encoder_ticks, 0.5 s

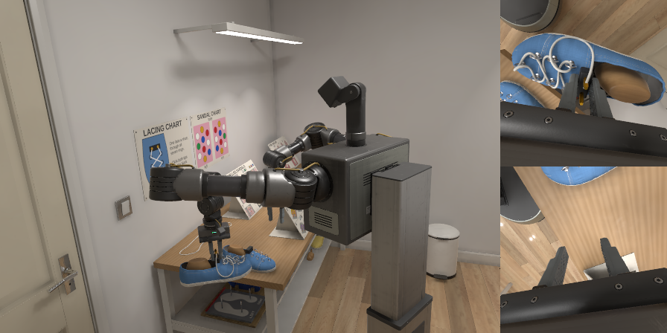R joints 97 5 -112 90 -68 7 68, 524 -52 182, 1 0 -100, 96 28 1, 50. L joints 106 57 -118 129 -74 -2 132, 397 367 208, 0 0 -100, 46 89 0, 18. Torso joints 846. Base. Camera -639 992 852, 76 -60 -25, -63 -77 -7
3156,2106,772,3067,1271,2128,2823,50,3257,2700,709,3516,1208,2028,3549,18,846,0,0,2048

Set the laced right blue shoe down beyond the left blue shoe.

3156,2110,773,3072,1272,2126,2823,50,3261,2695,710,3522,1203,2027,3559,0,846,-43,6,1868
